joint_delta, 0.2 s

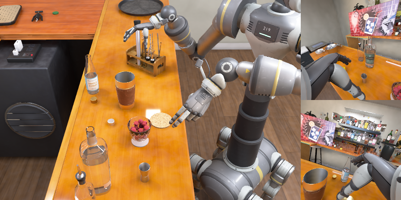R joints -9 29 54 139 37 -86 40, 362 -479 257, 58 10 -81, 58 -75 32, 81, tips 13 -10 103, 18 89 104, 3 90 105, -11 90 102, -24 88 86. L joints 99 31 -96 101 54 -60 107, 612 -2 281, 17 -47 -86, -96 -27 -5, 81, tips 13 11 103, 20 -89 104, 5 -89 105, -8 -34 56, -18 -33 50. Torso joints 413. Camera 1188 441 923, -55 -55 -63, -71 71 0

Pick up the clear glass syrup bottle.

R504439495496435553521500 L463504496490443536553500t500500500i500500500m500500500r500500500l500500500
